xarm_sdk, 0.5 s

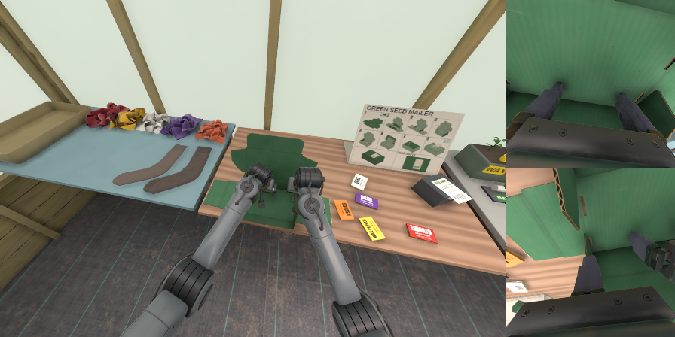R 667 -152 79, 42 -6 -91, 14 99 0, 0. L 705 -9 19, 35 -5 -94, 15 99 0, 94. Base. Camera 240 5 672, 68 4 -74, 6 -100 0
right.set_servo_cartesian([666.9, -152.0, 79.1, -179.9, 25.0, 172.1])
right.set_gripper_position(0)
left.set_servo_cartesian([704.8, -9.2, 18.8, -180.0, 20.6, 171.4])
left.set_gripper_position(848)
base.move(0.0, 0.0, 0.0)

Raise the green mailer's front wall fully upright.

right.set_servo_cartesian([666.6, -153.7, 71.9, -179.8, 24.9, 172.0])
right.set_gripper_position(4)
left.set_servo_cartesian([694.5, -1.1, 65.0, -179.8, 21.9, 171.5])
left.set_gripper_position(486)
